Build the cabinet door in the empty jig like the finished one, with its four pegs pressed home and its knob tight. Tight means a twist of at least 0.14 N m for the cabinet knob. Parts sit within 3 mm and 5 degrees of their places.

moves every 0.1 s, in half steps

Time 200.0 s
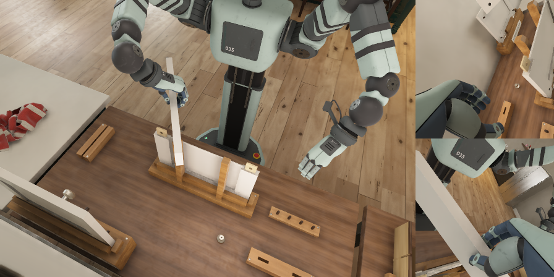C555 R487646383500600501595500530013t513525604i518552606m504551605r489549602e459591447 L584663344500600501577499564035t513484604i517437605m503437606r490437602e598577413

B500483565
B500485555
B500488543
B500492529
B500496515
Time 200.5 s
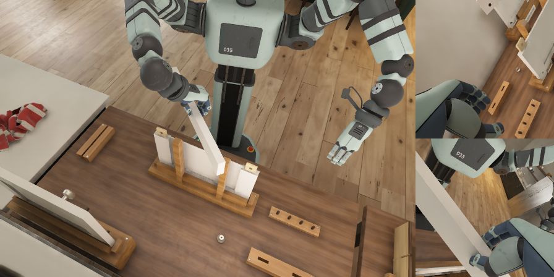C555 R501646375500600501588500547013t512525604i518551606m504551605r489549602e462591433 L603663355499600501564499577035t513484604i517437605m503437606r490437602e605577426

hold
hold
hold
hold
hold
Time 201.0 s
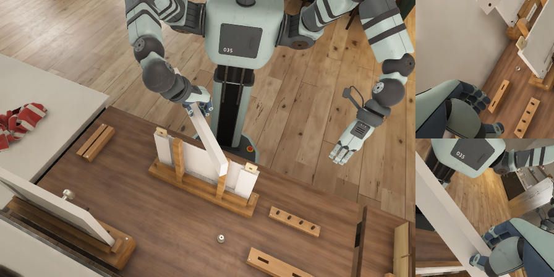C555 R501647375500600501588500548013t512525604i518551606m504551605r489549602e462591432 L604663355499600501563499577035t513484604i517437605m503437606r490437602e605577426

R503510506500490500500
R507524505500480500500
R514540502500466500500
R520548500498454500500
R524548497498444500500
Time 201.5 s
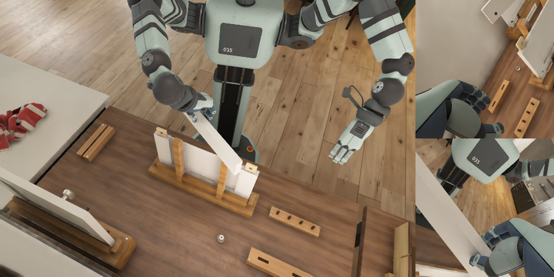C555 R504654375500600501574500567013t512525604i518551606m504551605r489550602e467595426 L604663355500600501563499577035t513484604i517437605m503437606r490437602e605577426

R524538495500438500500
R519530494500438500500
R515524494500444500500
R508518497500460500500
R500514500500476500500
